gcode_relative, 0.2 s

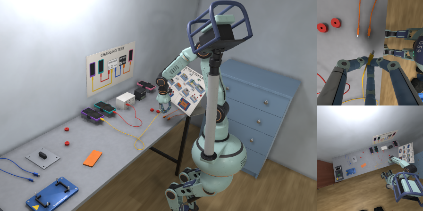R 318 -2 109, -9 -18 -98, -88 48 -1, 4, tips 0 -13 146, 5 5 144, -7 6 145. Base. Camera -422 1357 1072, 43 -74 -51, -82 -56 11

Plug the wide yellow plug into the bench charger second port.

G91 G1 X10.0 Y-1.8 Z16.5 A2.6 B-2.5 C-18.0 S5.9
M100 (thumb) 0.0 1.0 -0.5
M100 (index) -1.1 -0.5 -1.5
M100 (middle) 1.6 -1.0 -1.5
